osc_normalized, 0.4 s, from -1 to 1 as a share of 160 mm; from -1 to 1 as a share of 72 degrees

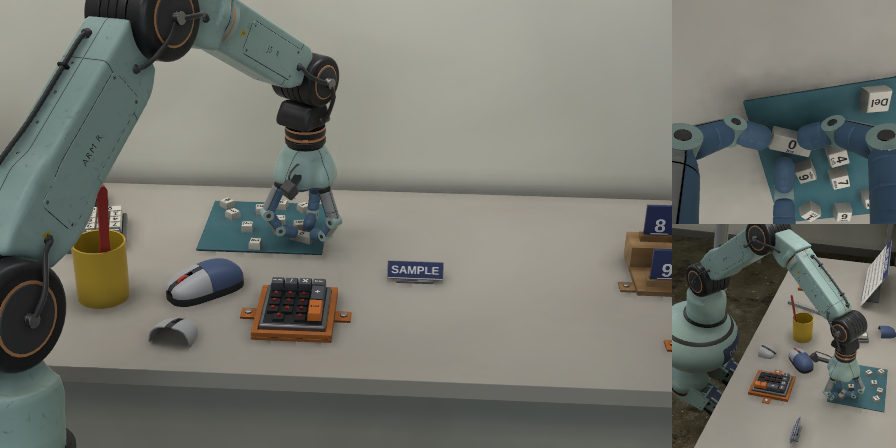R 502 -258 816, 0 1 -100, 60 80 1, 24, tips 0 -20 132, 17 10 133, -18 11 133. Base. Camera -994 -470 1592, 89 10 -45, 11 -99 0

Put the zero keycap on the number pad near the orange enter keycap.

[0.002, -0.001, -0.045, 0.000, 0.000, 0.000, 0.66, 0.000, 0.000, 0.000, 0.000, 0.000, 0.000, 0.000, 0.000, 0.000, 0.000, 0.000, 0.000]
